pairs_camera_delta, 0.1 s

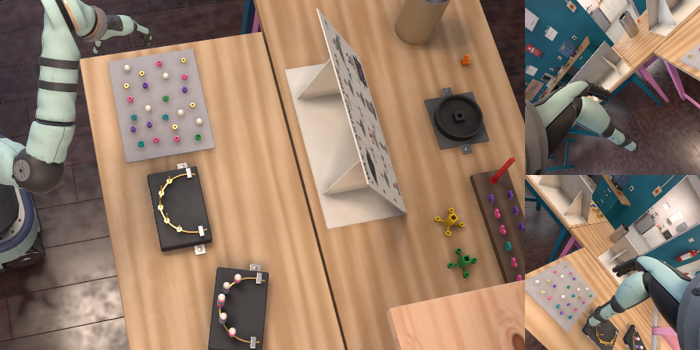R -280 -258 1728, -10 38 92, 93 -28 21, 81, tips 13 -10 103, 18 89 104, 3 90 105. L -439 -624 1901, -10 38 92, -93 28 -21, 81, tips 13 10 103, 18 -89 104, 3 -90 105. Base. Camera 1874, 9 -38 -92

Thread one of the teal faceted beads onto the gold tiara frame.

R: position x=+0 y=+1 z=+0 rotation rx=+0.1 ry=+0.0 rz=+0.0 | L: position x=+0 y=+1 z=-1 rotation rx=+0.1 ry=+0.0 rz=+0.0 | base forward=+1 left=+39 turn_left=+0.0
